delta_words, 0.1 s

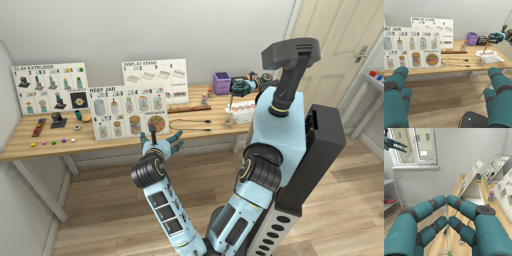R 260 694 1078, -91 9 -41, -41 4 91, 0, tips 19 -9 130, 19 5 130, -19 7 131, -19 -8 130. L -89 554 544, 4 38 92, 100 -10 0, 112, tips 19 66 131, 19 -66 131, -19 -66 131, -19 66 131. Base. Camera 1771, 2 68 74, 100 -3 0

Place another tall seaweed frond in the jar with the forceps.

R left 5 down 24 near 2 tipaway 0t500506497i500490495m500488495r500513494 L right 0 B500500500
